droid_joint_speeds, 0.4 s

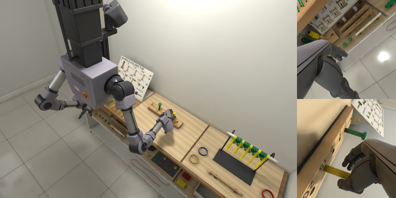R joints -17 31 106 80 -24 -128, 485 -347 892, 90 -19 -40, 22 98 2, 29, tips 15 24 125, 22 69 125, 5 69 126, -11 40 66, -27 37 59. L joints -55 4 113 0 -44 0, 45 295 731, -39 6 -92, -92 4 39, 96, tips 15 12 123, 26 -105 124, 5 -106 125, -16 -106 122, -40 -102 103. Torso joints 539. Base. Camera -468 -768 2012, 59 43 -69, 64 -76 7

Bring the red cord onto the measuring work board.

[-0.32, 0.12, 0.32, -0.18, 0.17, 0.31, 0.62, 0.000, -0.010, 0.000, 0.000, 0.008, 0.000, 0.000, 0.008, 0.000, 0.000, 0.000, 0.000, 0.000, 0.000, 0.000, 0.00, 0.00, 0.00, 0.00, 0.00, 0.00, 0.00, 0.000, 0.000, 0.000, 0.000, 0.000, 0.000, 0.000, 0.000, 0.000, 0.000, 0.000, 0.000, 0.000, 0.000, 0.000, 0.000, 0.000, 0.000, 0.000]
